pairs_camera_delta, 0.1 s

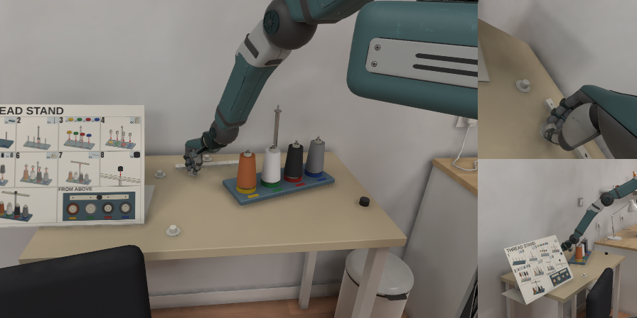R -146 30 1081, -15 80 58, -56 -55 62, 8, tips 16 35 124, 24 56 125, 7 58 125. Base. Camera 1309, 3 -90 -44

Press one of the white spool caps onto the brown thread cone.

position x=+0 y=+0 z=+0 grip=-8 thumb thumb_x=+0 thumb_y=+7 thumb_z=-2 index index_x=-1 index_y=-4 index_z=-1 middle middle_x=-1 middle_y=-5 middle_z=-2 | base forward=+0 left=+0 turn_left=+0.0
